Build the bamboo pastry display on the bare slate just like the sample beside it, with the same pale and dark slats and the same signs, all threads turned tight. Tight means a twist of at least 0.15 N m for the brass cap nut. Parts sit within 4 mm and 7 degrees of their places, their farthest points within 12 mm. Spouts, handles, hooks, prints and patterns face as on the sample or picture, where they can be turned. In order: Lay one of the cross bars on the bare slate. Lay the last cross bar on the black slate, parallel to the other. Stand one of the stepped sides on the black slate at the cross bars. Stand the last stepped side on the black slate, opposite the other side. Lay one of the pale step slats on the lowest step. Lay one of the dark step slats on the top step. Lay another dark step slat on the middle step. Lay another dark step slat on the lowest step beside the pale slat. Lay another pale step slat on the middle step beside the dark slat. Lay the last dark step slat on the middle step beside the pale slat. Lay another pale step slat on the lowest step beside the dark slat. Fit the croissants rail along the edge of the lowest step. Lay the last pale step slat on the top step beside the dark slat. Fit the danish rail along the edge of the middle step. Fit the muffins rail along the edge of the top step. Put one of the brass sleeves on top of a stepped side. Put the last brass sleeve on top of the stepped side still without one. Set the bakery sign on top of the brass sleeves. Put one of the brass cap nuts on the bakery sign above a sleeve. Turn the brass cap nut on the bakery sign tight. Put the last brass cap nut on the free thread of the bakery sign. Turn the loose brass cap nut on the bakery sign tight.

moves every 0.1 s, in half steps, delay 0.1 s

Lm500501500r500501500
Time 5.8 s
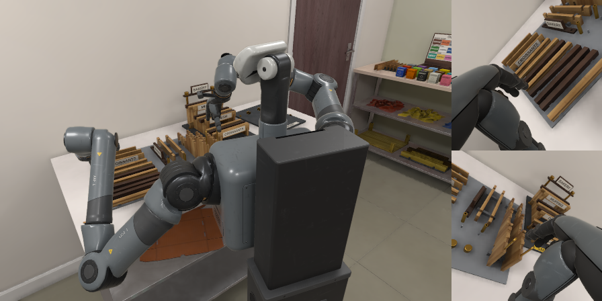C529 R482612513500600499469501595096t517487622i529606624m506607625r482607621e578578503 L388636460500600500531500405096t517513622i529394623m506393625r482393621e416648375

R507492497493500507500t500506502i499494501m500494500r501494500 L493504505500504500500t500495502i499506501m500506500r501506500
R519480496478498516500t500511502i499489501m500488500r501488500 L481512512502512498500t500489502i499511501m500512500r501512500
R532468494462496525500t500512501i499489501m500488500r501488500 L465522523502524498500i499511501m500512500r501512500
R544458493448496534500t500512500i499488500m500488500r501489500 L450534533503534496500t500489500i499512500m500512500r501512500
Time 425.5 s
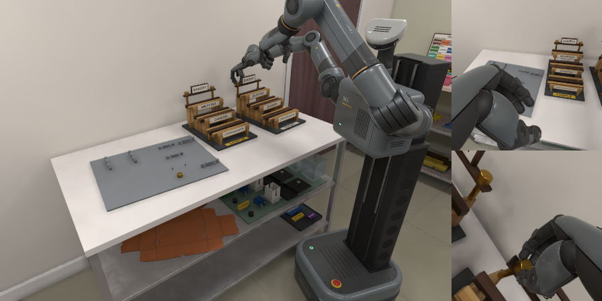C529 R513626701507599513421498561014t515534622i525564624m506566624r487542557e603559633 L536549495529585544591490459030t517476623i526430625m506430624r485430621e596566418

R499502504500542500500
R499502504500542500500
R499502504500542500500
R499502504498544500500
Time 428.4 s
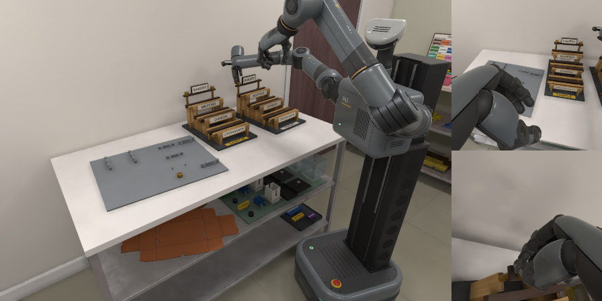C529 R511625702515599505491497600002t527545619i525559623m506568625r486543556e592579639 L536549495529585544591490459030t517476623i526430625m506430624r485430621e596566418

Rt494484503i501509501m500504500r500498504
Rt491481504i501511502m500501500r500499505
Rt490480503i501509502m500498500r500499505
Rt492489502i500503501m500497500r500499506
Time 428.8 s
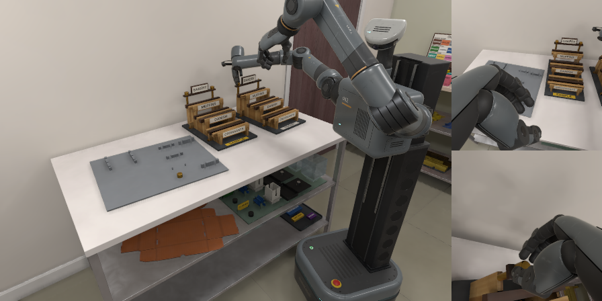C529 R512626702515599505491497600022t522530622i525567624m506572625r487542559e592579639 L536549495529585544591490459030t517476623i526430625m506430624r485430621e596566418

R500500498500476500500t498499500i500498500
R503504496498440498500t501504500r500499504 L500500498
R511502494498418498500
R513498497498410500500
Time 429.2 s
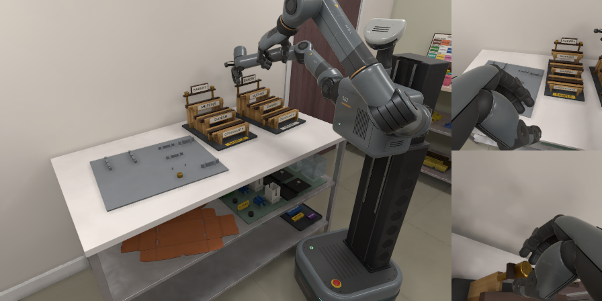C529 R512627702515599507471498596030t516522624i526569625m506569625r487541565e595568636 L536549495529585544591490459030t517476623i526430625m506430624r485430621e596566418

R508498500500408502500t500501500r500500501
R504500503500416502500
R505500507500424500500 L497500504
R505500505500426500500
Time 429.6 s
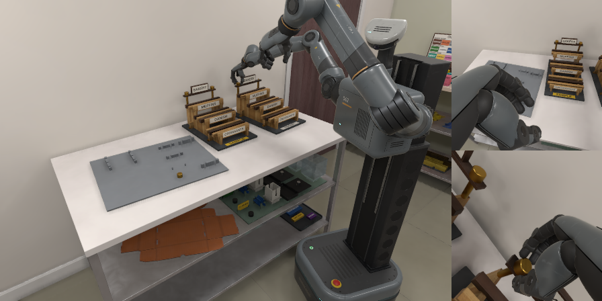C529 R514626702507599513419498559028t517524624i525569624m506569625r487540567e603559632 L536549495529585544591490459030t517476623i526430625m506430624r485430621e596566418

R504498501500424500500 L500500500
R502498498500424500500
R500500498500440500500
R498500498500468500500t500501500i500501500m500499500
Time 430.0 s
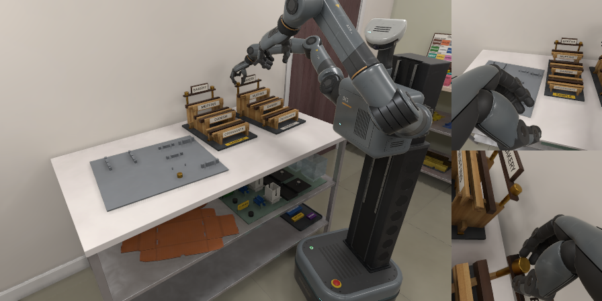C529 R514626702498599514400497506028t517525624i526569625m506569625r487540567e604567638 L536549495529585544591490459030t517476623i526430625m506430624r485430621e596566418

Rt500505500i500501500m500495500
Rm500495500
Rt500505500m500495500
R502500500t500505500m500499500
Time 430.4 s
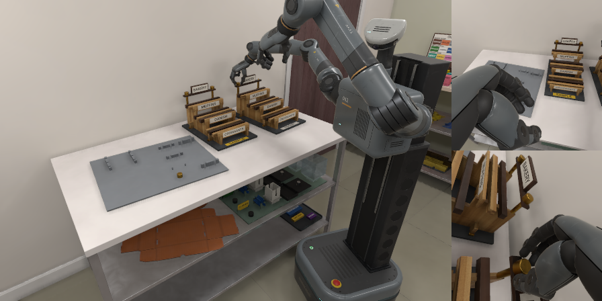C529 R513626702496599514400497492023t517528624i526570625m506565625r487540567e601569638 L536549495529585544591490459030t517476623i526430625m506430624r485430621e596566418

Rt500505500
Rt501508498i500496500m500494498r500500499
Rt502521492i499489497m500487494r500500497
Rt504533484i499483495m500480491
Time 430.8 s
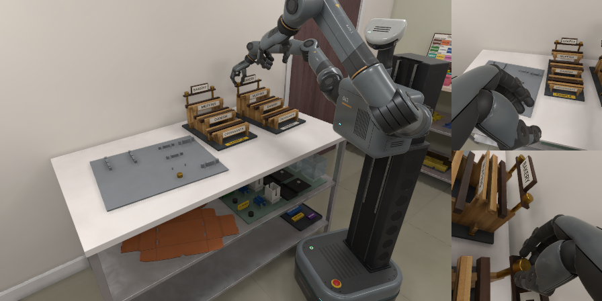C529 R513626702496599514400497492019t517532624i526569625m506565625r487540567e601569638 L536549495529585544591490459030t517476623i526430625m506430624r485430621e596566418

Rt504535482i499483494m500479489r500500497
Rt503528487i499487496m500482492r500500497
Rt503524490i499488496m500484493r500500497
Rr500500497
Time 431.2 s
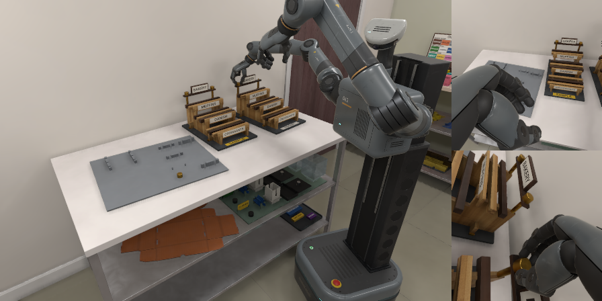C529 R513626702496599514400497492014t517534623i525566624m506564625r487540562e602569638 L536549495529585544591490459030t517476623i526430625m506430624r485430621e596566418

Ri499489497r500500497
hold
Rr500501497
R498496498
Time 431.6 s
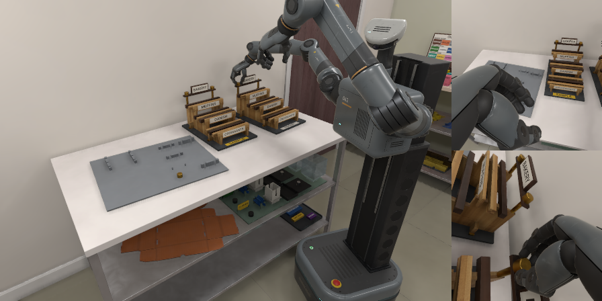C529 R513626702496599514400497492015t517534623i525566624m506564625r487541559e602569638 L536549495529585544591490459030t517476623i526430625m506430624r485430621e596566418

hold
Rr500501499
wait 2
R500498500500512500500
R500496500500526500500
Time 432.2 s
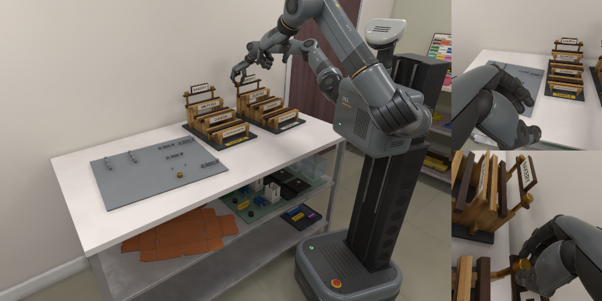C529 R513626702496599514400497492015t517534623i525566624m506564625r487542557e601569638 L536549495529585544591490459030t517476623i526430625m506430624r485430621e596566418

R500496498502530500500
R498496498502528500500t504528488i499487496m500482492r500501500
R498496498500526500500t506532485i499486495m500480490
R500498500500526502500t508535483i499485495m500478490
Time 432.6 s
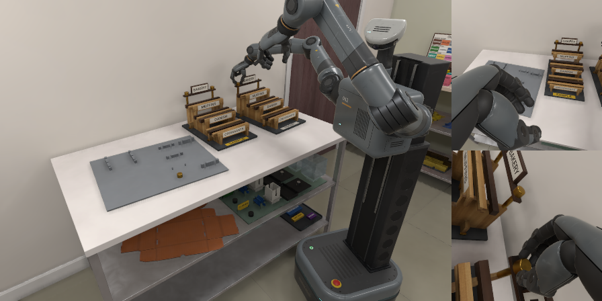C529 R513626702499599515401498512015t514533623i525565624m506564625r486542557e604566637 L536549495529585544591490459030t517476623i526430625m506430624r485430621e596566418

R500498500500520502500m500478489
R500496500500514500500t510535482
R500498498500510500500
R500498498500508500500
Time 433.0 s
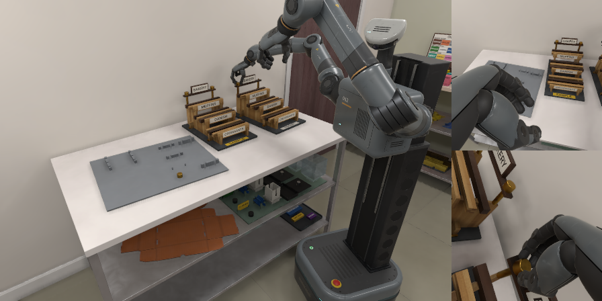C529 R513626702501599514404498526014t513533623i525564624m506563625r486543557e605563636 L536549495529585544591490459030t517476623i526430625m506430624r485430621e596566418

R502498498500508500500
R500498498500510500500
R500498498500510500500t511535483
R500498498500510498500
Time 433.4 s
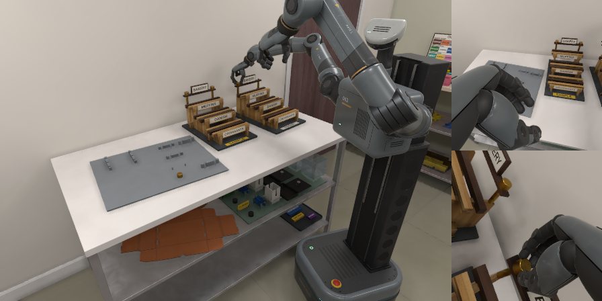C529 R513626702502599514405497532014t513534622i525565624m506563625r486543557e605562635 L536549495529585544591490459030t517476623i526430625m506430624r485430621e596566418

R500498498500510498500
R500498498500498500500t513535483i499485495
hold
hold
